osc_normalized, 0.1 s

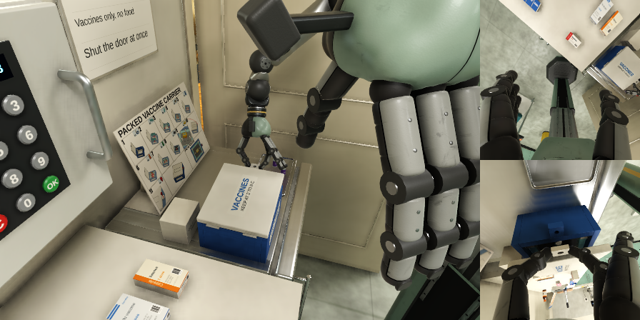R 276 -476 147, 18 47 -86, -82 56 13, 24, tips 0 -21 144, 23 91 139, 0 20 147, -23 87 141. L 407 61 526, 0 0 -100, 0 -100 0, 126, tips 0 76 145, 23 -74 147, 0 -74 147, -23 -74 147. Base. Camera 547 202 665, -26 -78 -57, -95 31 1

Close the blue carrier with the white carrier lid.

[-0.004, -0.005, -0.040, -0.003, 0.000, -0.005, 0.86, 0.000, 0.000, 0.000, 0.000, 0.000, 0.000, 0.000, 0.000, 0.000, 0.000, 0.000, 0.000, 0.000, 0.000, 0.000, 0.000, 0.000, 0.000, -1.00, 0.000, 0.000, 0.000, 0.000, 0.000, 0.000, 0.000, 0.000, 0.000, 0.000, 0.000, 0.000, 0.000, 0.000, 0.000]
